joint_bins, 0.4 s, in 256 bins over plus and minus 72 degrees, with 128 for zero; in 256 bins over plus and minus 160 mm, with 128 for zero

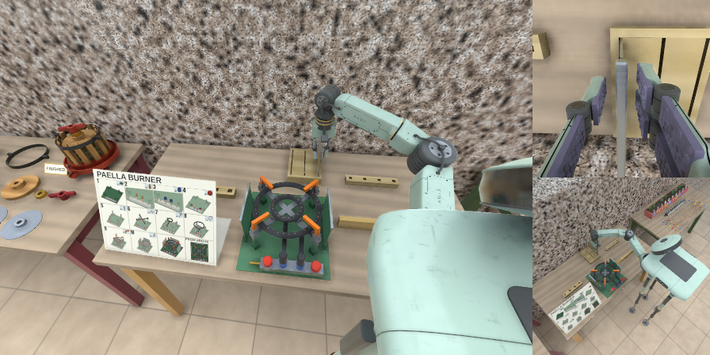R joints 18 104 -82 78 -79 102 -119, 765 212 146, 1 -3 -100, -2 100 -3, 28. Torso joints 610. Base. Camera -10 300 785, 68 13 -72, 15 -99 -3

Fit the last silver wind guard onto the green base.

128 128 128 128 128 128 128 0 128 128 128 128
